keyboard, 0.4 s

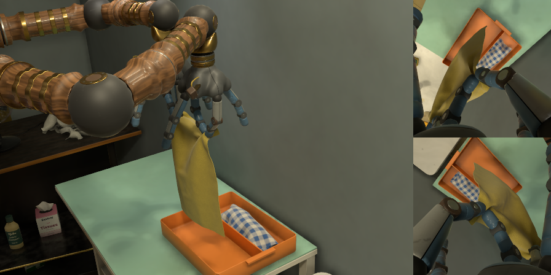R -31 473 1128, -1 100 1, -51 -1 86, 0, tips 0 -5 175, 121 0 175, 0 13 174, -115 0 177. L -131 472 1284, -1 100 1, -44 -1 90, 0, tips 0 -3 175, 116 0 177, 0 -21 175, -116 0 177. Base. Camera 900, -3 40 92, 100 7 0

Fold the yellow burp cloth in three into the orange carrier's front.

R> d6 r1 s11 L> d7 r1 s11
